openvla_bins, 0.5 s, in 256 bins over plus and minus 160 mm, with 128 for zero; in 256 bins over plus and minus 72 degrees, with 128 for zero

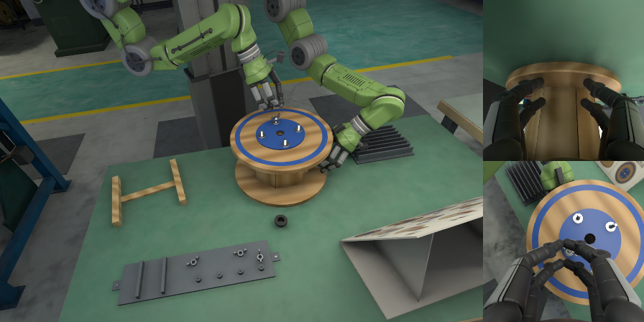R 100 -170 808, 49 73 48, -34 66 -67, 0, tips 18 -6 146, 18 7 146, -18 6 146, -18 -6 146. L 245 -8 875, -62 58 52, 4 69 -73, 60, tips 19 38 147, 18 -38 147, -18 -38 147, -18 38 147. Base. Camera 660, -9 -72 -68

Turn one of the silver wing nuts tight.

137 138 141 128 128 128 1 128 128 128 128 128 128 128 128 128 128 128 128 128 128 128 128 128 128 127 127 128 128 128 128 128 128 128 128 128 128 128 128 128 128
